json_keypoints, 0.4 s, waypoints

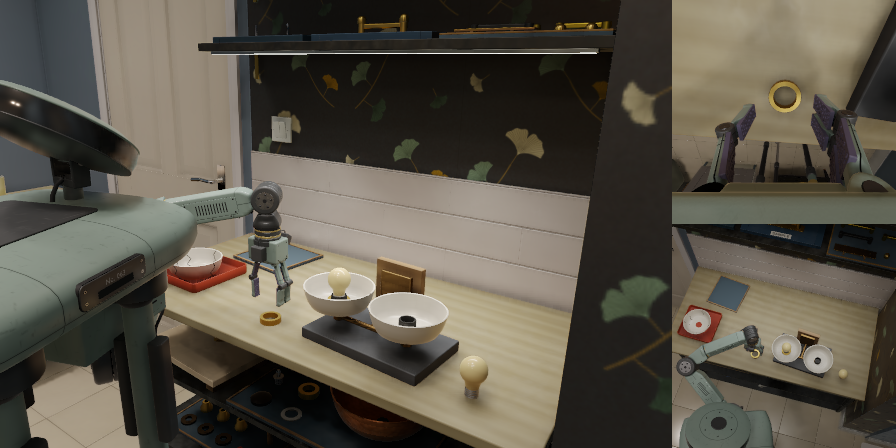R 611 -131 914, 0 0 -100, -26 -97 0, 72. Base. Camera -504 -594 1455, 93 24 -29, 26 -97 1
{"arm": {"points": [611.0, -131.1, 1034.3, 623.3, -86.4, 914.4, 599.2, -175.5, 914.2]}, "base": [0.0, 0.0, 0.000]}

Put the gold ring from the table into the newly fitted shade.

{"arm": {"points": [611.0, -132.9, 980.6, 607.8, -87.1, 860.5, 613.4, -179.3, 860.7]}, "base": [0.1, 0.0, 0.000]}
